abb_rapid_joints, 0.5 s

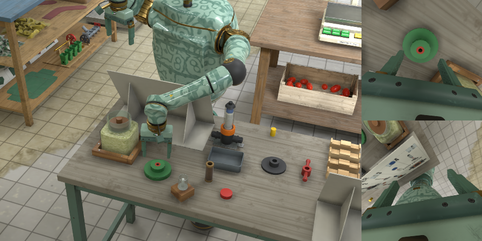R joints 143 29 -95 103 -91 119 -146, 400 -99 1173, 0 0 -100, 0 -100 0, 110. L joints 114 35 -122 80 129 -81 98, 585 251 885, 1 0 -100, 58 -82 0, 78. Torso joints 262. Base. Camera 1589 1124 2009, -64 -49 -59, -62 78 3
T_ROB_R: MoveAbsJ [142.9,28.8,-95.3,103.0,-91.1,119.1,-145.6], vmax, fine, tool0;
T_ROB_R: g_MoveTo 110.0;
T_ROB_L: MoveAbsJ [114.5,35.0,-121.6,80.0,129.1,-81.5,97.7], vmax, fine, tool0;
T_ROB_L: g_MoveTo 77.9;
Set_torso [261.5];
Set_base [0.0,0.0,0.0];

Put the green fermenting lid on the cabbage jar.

T_ROB_L: MoveAbsJ [109.9,35.0,-121.5,78.5,125.3,-77.6,95.8], vmax, fine, tool0;
